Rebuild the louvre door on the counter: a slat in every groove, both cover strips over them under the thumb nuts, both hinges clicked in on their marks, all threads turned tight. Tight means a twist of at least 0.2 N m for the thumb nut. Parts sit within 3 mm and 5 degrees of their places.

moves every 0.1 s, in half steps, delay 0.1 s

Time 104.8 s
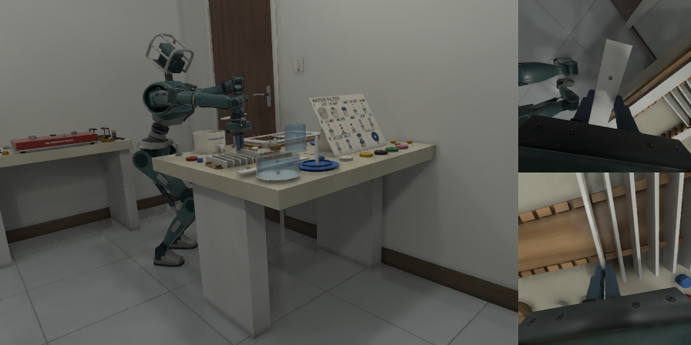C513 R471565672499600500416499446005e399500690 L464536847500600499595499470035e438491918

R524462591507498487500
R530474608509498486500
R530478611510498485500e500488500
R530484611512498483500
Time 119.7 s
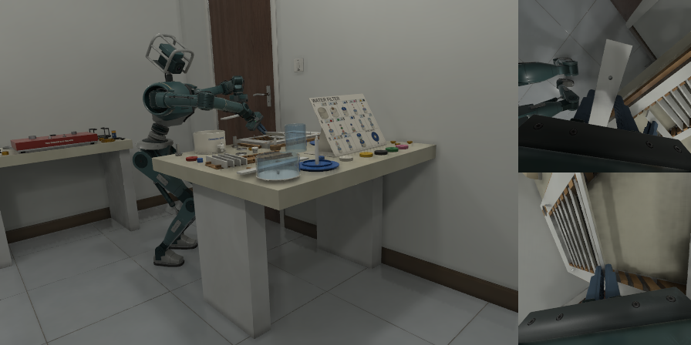C513 R503564804557572540445570454005e429508723 L464536847500600499595499470035e438491918

hold
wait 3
R500500500
R501502501501498499500
R504506504
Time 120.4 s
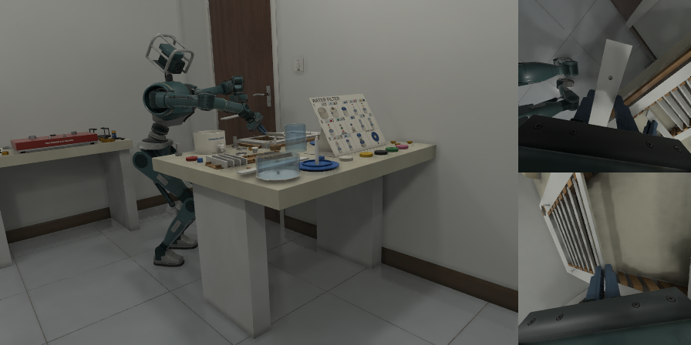C513 R504564805557572540445570454005e429508723 L464536847500600499595499470035e438491918

R506508503
R504506504
R506506503
R506506506499500499500
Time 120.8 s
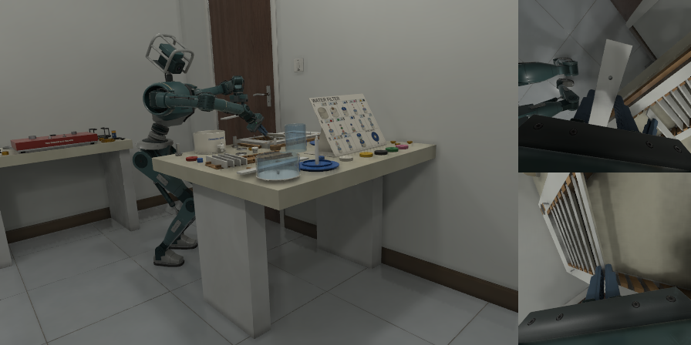C513 R504565805557571541446570454005e430509724 L464536847500600499595499470035e438491918

R504508507
R501506507500500500500
R501506504501498501500
R503504503
